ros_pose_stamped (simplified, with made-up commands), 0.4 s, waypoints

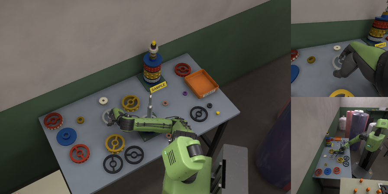R 481 -408 105, 53 3 -84, 11 -99 3, 30, tips 15 16 124, 15 78 125, 6 44 74, -10 40 66. Base. Camera 144 450 1590, 9 -58 -81, -98 -18 2
pose: {position: {x: 0.4815, y: -0.4078, z: 0.1050}, orientation: {x: -0.959, y: -0.058, z: -0.278, w: 0.001}}
gripper: {position: 0.0302}
thumb: {thumb_x: 0.0151, thumb_y: 0.0157, thumb_z: 0.1244}
index: {index_x: 0.0153, index_y: 0.0779, index_z: 0.1252}
middle: {middle_x: 0.0065, middle_y: 0.0440, middle_z: 0.0738}
ring: {ring_x: -0.0099, ring_y: 0.0404, ring_z: 0.0659}
base: {forward: 0.0000, left: 0.0000, turn_left: 0.000}

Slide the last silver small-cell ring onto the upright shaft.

pose: {position: {x: 0.4823, y: -0.4523, z: 0.0542}, orientation: {x: -0.962, y: -0.010, z: -0.274, w: 0.001}}
gripper: {position: 0.0306}
thumb: {thumb_x: 0.0152, thumb_y: 0.0158, thumb_z: 0.1244}
middle: {middle_x: 0.0065, middle_y: 0.0439, middle_z: 0.0734}
ring: {ring_x: -0.0099, ring_y: 0.0404, ring_z: 0.0660}
